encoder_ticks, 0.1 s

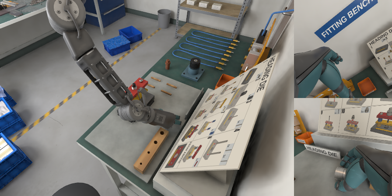R joints 8 57 -55 64 -19 34 108, 383 -380 33, -11 60 -79, 99 16 -1, 47, tips 15 16 124, 23 77 126, 6 78 125, -10 40 66. L joints 92 16 -85 112 57 -98 92, 456 -57 497, 0 0 -100, -100 0 0, 96, tips 15 12 123, 21 -106 124, 4 -106 125, -13 -107 122. Torso joints 624. Camera 571 -803 658, -39 55 -74, 83 56 -3
2142,2702,1423,2782,1827,2430,3282,47,15,16,124,23,77,126,6,78,125,-10,40,66,3093,2232,1084,3325,2694,938,3098,96,15,12,123,21,-106,124,4,-106,125,-13,-107,122,624

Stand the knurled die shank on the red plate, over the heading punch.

2141,2703,1424,2783,1827,2428,3282,40,15,21,124,23,71,126,6,73,125,-10,40,66,3093,2232,1084,3325,2694,938,3098,96,15,12,123,21,-106,124,4,-106,125,-13,-107,122,624
